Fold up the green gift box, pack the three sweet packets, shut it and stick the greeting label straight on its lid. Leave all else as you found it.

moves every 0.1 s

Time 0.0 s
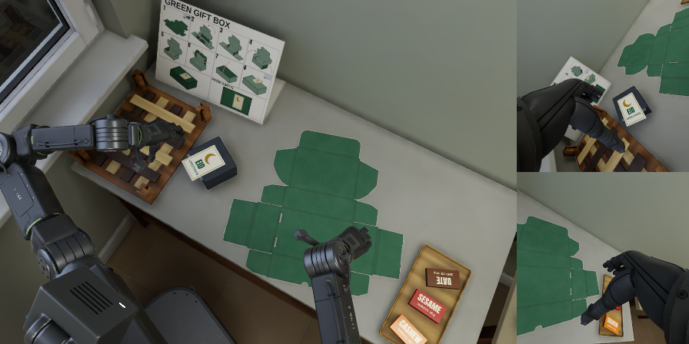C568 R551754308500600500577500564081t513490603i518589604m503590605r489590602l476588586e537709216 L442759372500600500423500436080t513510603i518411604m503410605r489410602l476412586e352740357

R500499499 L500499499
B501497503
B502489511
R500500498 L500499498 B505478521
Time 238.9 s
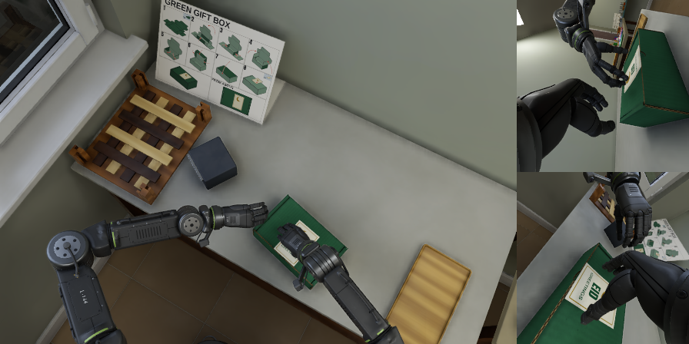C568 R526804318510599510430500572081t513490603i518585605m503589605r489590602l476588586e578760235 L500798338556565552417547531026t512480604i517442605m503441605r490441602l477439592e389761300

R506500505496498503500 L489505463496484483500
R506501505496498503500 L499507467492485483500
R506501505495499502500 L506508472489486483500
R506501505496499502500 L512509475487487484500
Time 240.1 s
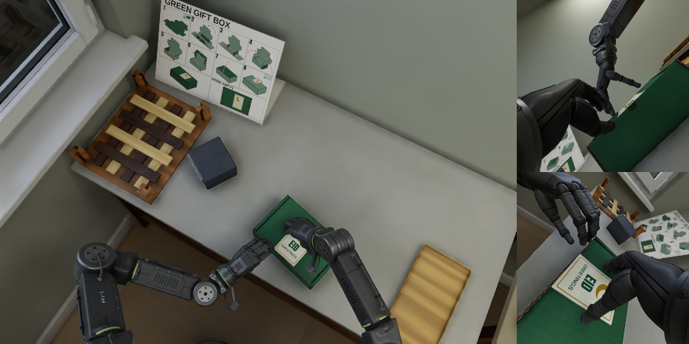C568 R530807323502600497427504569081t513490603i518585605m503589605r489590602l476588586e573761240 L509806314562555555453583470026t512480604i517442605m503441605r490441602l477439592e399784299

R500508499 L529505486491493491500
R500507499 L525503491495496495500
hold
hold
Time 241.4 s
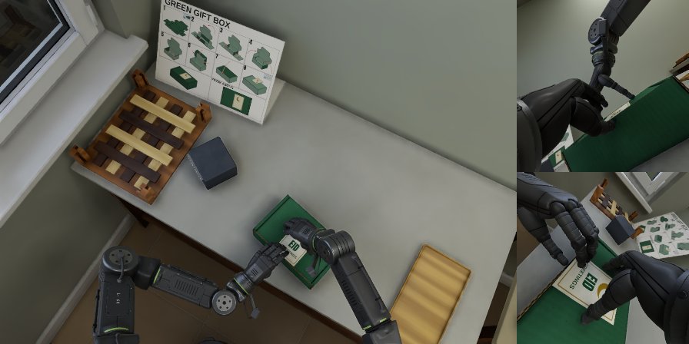C568 R530808323501600500427501569081t513490603i518585605m504589605r489590602l476588586e573763239 L519808312564554555463584460026t512480604i517442605m503441605r490441602l477439592e410791299

L503500503
hold
hold
L501500501t501499500
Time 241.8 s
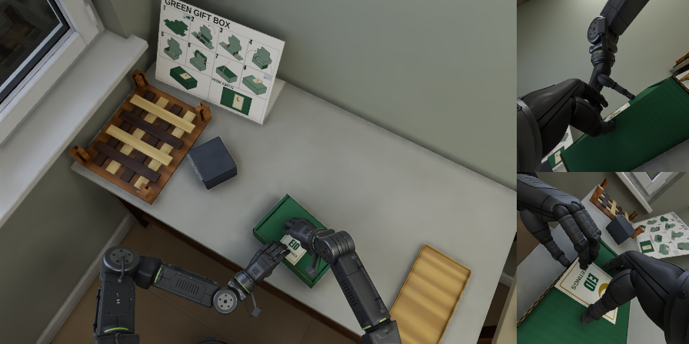C568 R530808323501600500427501569081t513490603i518585605m503591605r489590602l476588586e573763240 L519808313564554555463584460027t512481604i517442605m503441605r490441602l477439592e411791299

hold
Rm501499501 Lt501498500
hold
R499502498m502498502
R499495498
R500492499t500505501i500497500m501493500r500494500l500496502
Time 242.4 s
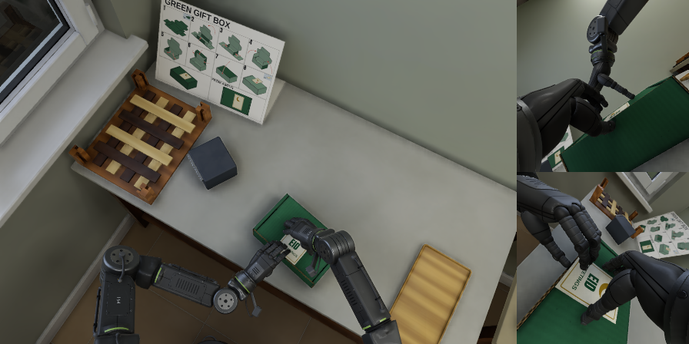C568 R530808323502600499428502569081t513490603i518585605m503591606r489590602l476588586e573762240 L519808313563554555463584460026t513480604i517442605m503441605r490441602l477439592e411791299

R501493501t500511501i500491500m501487499r500488500l500492504
R503494502499501499500t500512501i500492500m500489499r500488500l500492504
R504497503t500512500i500494499m500490500r500488500
R504498503500502500500t500511500i500493499m500488500r500488500l501493503
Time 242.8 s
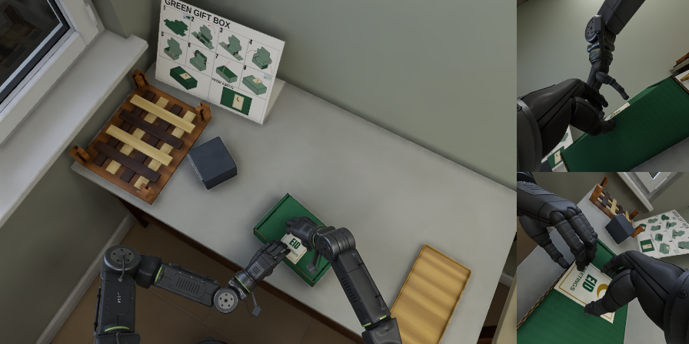C568 R531806324502600498428503569064t513501605i517576606m504579605r489578602l476580590e573761240 L520808313564554555463584460025t513479604i517442605m503441605r490441602l477439592e411791299

R504499504t500512500i500491499m500488500r500488500l501491502 Lt500501500
R503500504500502500500t500511500i500490500m500488500r500493500l500489501
R504500504t500504500i500495500m500495500r500495500l500489500
R504499503t500502500i500495500m500496500r500497500l500497500
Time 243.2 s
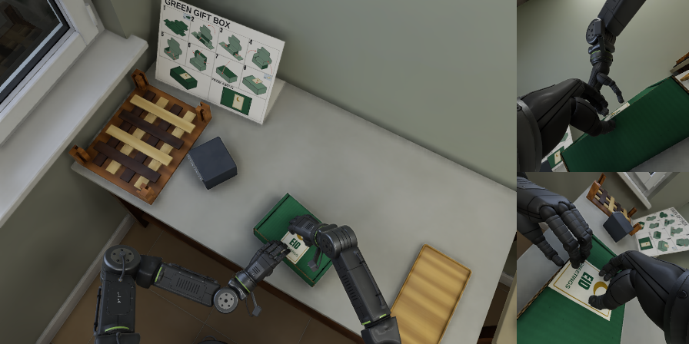C568 R532806325502600497429504571037t513515605i517565606m504564605r489565602l477567592e572761241 L520808313564554555463584460026t513480604i517442605m503441605r490441602l477439592e411791299

R504499503501501500500t500502500i500498500m500499500l500497500 L500499499
R504499503501502500500t501513498i500493499m500496499
R504500504t500501500i500499500m500499500
R504500504500502500500t500499500
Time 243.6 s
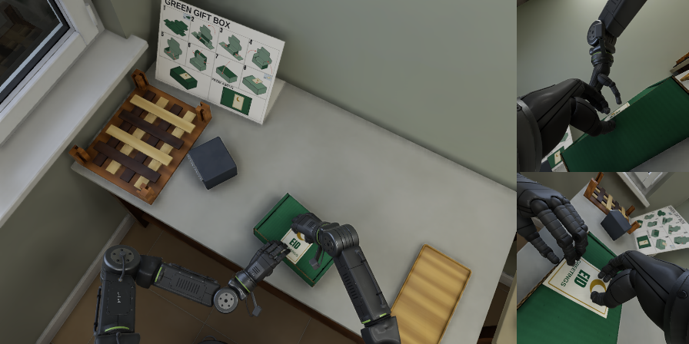C568 R533806327502600498430503572027t513521604i517560605m504561605r489563602l477564592e571761242 L520808313564554555463584460026t513480604i517442605m503441605r490441602l477439592e411791299

R504500504
R504499503500502500500t500498500
R503499503
R503499503
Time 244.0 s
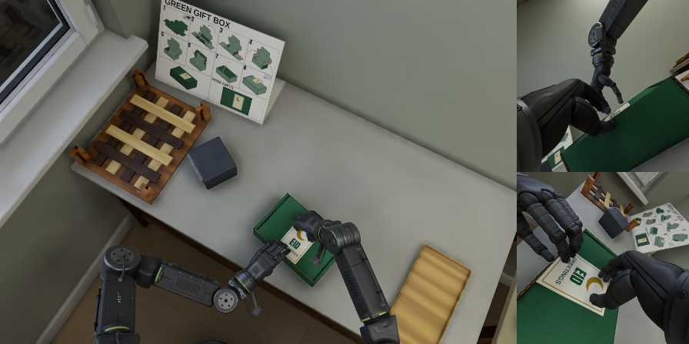C568 R535806328502600497431503573031t513517604i517562605m504561605r489563602l477564592e570761242 L520808313564554555463584460026t513480604i517442605m503441605r490441602l477439592e411791299

R504499504500501500500
R503501503
R502504501500501500500
R501506500
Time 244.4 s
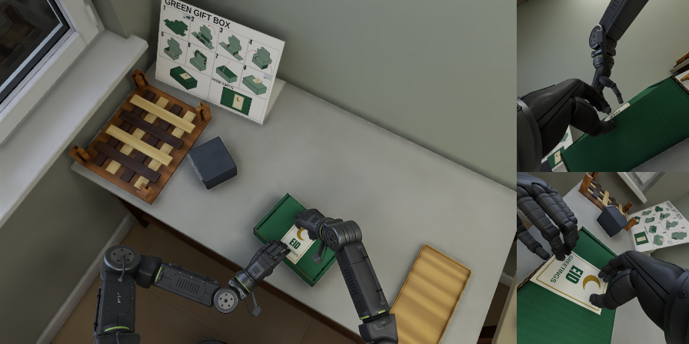C568 R536807330502600497432503573032t513517604i517562605m504561605r489563602l477564592e569762243 L520808313564554555463584460026t513480604i517442605m503441605r490441602l477439592e411791299

R500507499
R498506497
R495505493
R492505489
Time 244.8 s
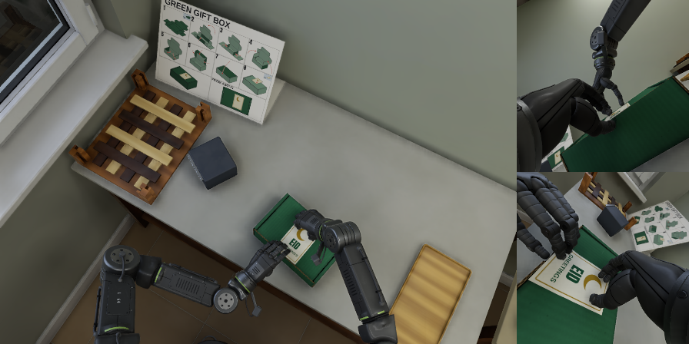C568 R536808330502600498433503574031t513517604i517561605m504561605r489563602l477564592e570762243 L520808313564554555463584460026t513480604i517442605m503441605r490441602l477439592e411791299

R490505486m500502501
R488505485
R487505485i501501500e506499495
R487505485m500502501
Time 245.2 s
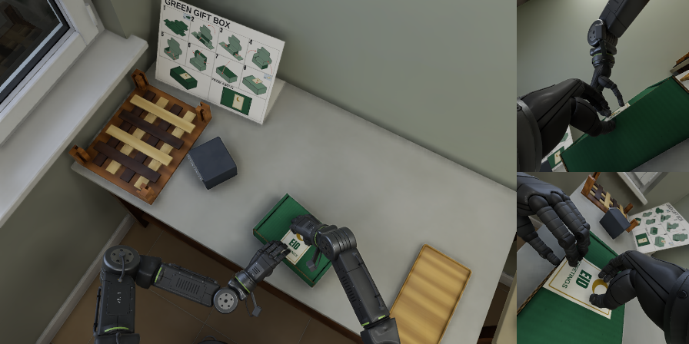C568 R532808326502600498433502574031t513517604i517561605m503561605r489563602l477564592e572762241 L520808313564554555463584460026t513480604i517442605m503441605r490441602l477439592e411791299

R487505485 Lt500499500
R490505487i501501501m500503501
hold
hold
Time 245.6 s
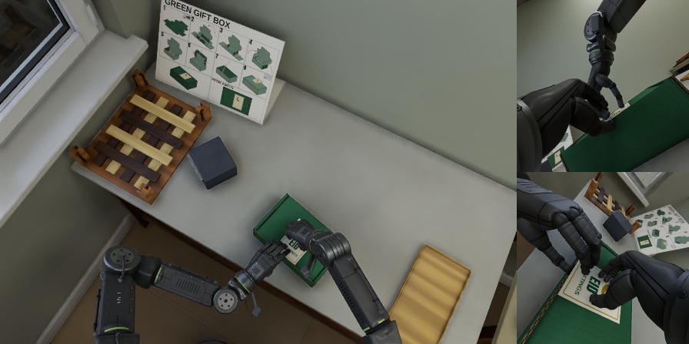C568 R529808322502600499433502574032t513517604i517561605m503562605r489563602l477564592e574762239 L520808313564554555463584460026t513480604i517442605m503441605r490441602l477439592e411791299

R498505497m500502501
hold
R499505498499500499500
Lt499499500
Rm501502502
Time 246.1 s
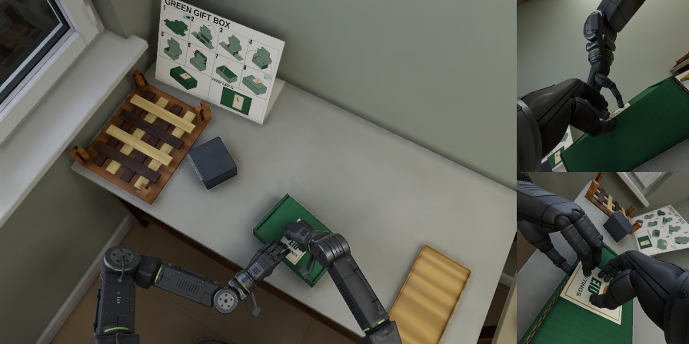C568 R528808322502600499433502574032t513517604i518561605m503562605r489563602l477564592e574762239 L520808313564554555463584460026t513480604i517442605m503441605r490441602l477439592e411791299

Ri501502500
hold
L497500497t500498500
R500504498i500502500 L494501494t500502500i500497500m500497500r500497500l500497500
R500500498 L490509488t500509500i500491500m500492500r500491500l500492500
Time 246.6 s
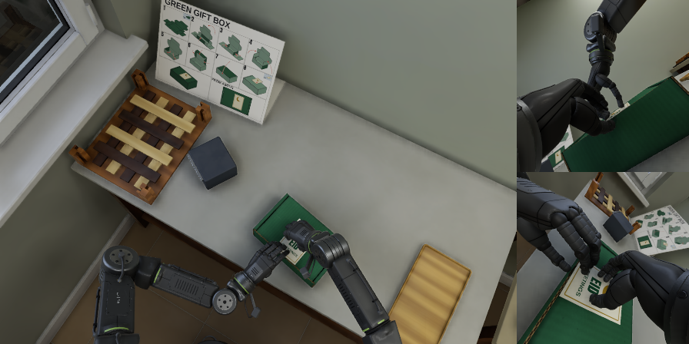C568 R528808322502600499433502574032t513517604i519562605m504562605r489563602l477564592e574762239 L519808312564554555463584460028t512481605i517440605m503439605r490439602l477437592e410791299

R499495497t500497500i499504500m500505502r500503500l500503500 L484517484m500492500
R496486492t500491500i499509500m500512501r500508500l500509500 L471516482499500501500
R494477484t500486500i499512500m500516501r500513500l500513499 L456508485498500502500
R500467475t500489500m500511499 L445492493497499504500
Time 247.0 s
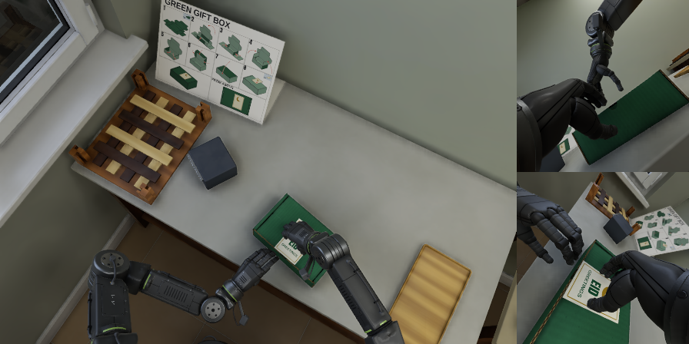C568 R528804319502600498433503574055t513507605i518573605m504575607r489573602l477576591e575760238 L509812307563556554462583459043t512489605i517433605m503433605r490432602l477431592e403792296

R511462467m500504499l500504499 L442478501496499504500
R527462464m500499499e527480469 L450473506496499504500
R539465463 L462476506497500503500e461462493
R547468464 L477484504498500502500
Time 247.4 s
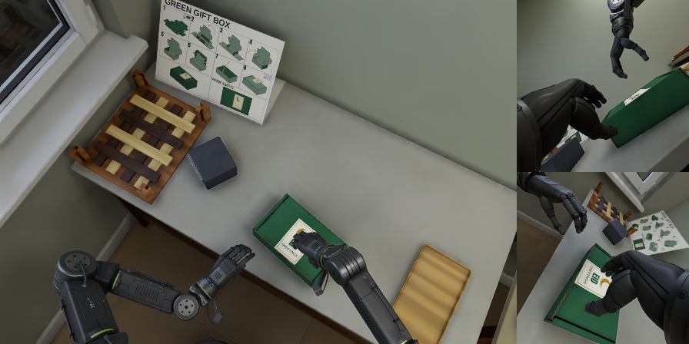C568 R536792308503600498433503574060t513503604i517575605m504576606r489576602l477577591e584754229 L493805308560561552459579455043t512489605i517433605m503432605r490432602l477431592e386780293

R548470465
R542475471
R533480477
R520487486
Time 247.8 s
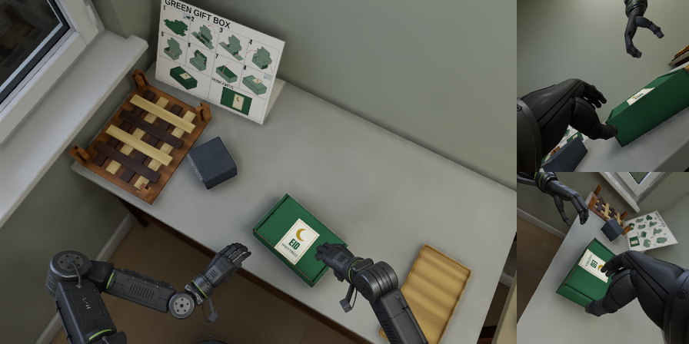C568 R549784300502600498433503574060t513503604i517575605m504576605r489576602l477577591e591751217 L491804309560561552458579455043t512489605i517433605m503432605r490432602l477431592e384777292

hold
hold
hold
hold
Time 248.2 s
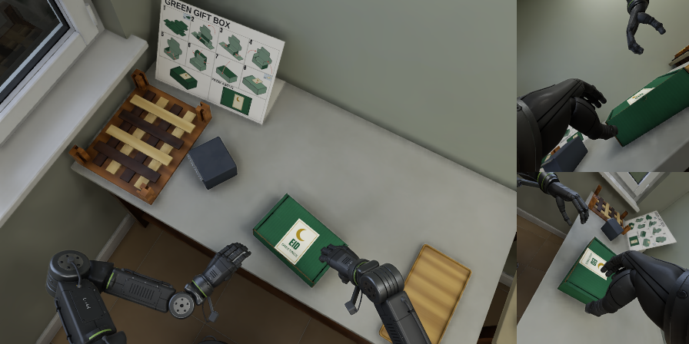C568 R550783299502600498433503574060t513503604i517575605m504576605r489576602l477577591e591751215 L491804309560561552458579455043t512489605i517433605m503432605r490432602l477431592e384777292

hold
hold
hold
L499499499
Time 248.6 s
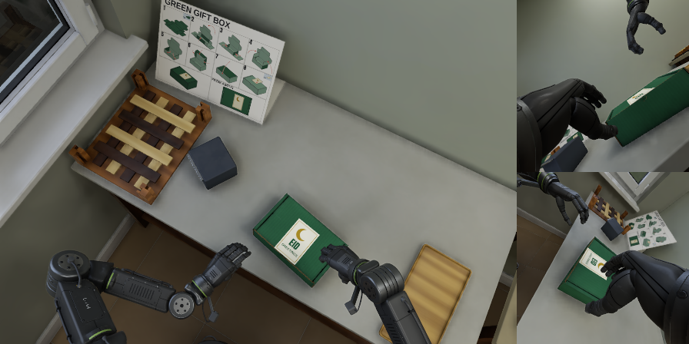C568 R550783299502600497433503574060t513503604i517575605m504576605r489576602l477577591e591751215 L491804309560561552458579455043t512489605i517433605m503432605r490432602l477431592e384777292

hold
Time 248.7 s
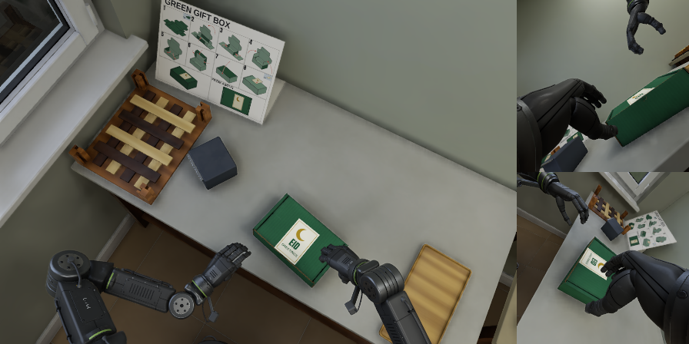C568 R550783299502600497433503574060t513503604i517575605m504576605r489576602l477577591e591751215 L491804309560561552458579455043t512489605i517433605m503432605r490432602l477431592e384777292

hold
hold
hold
hold
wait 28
done
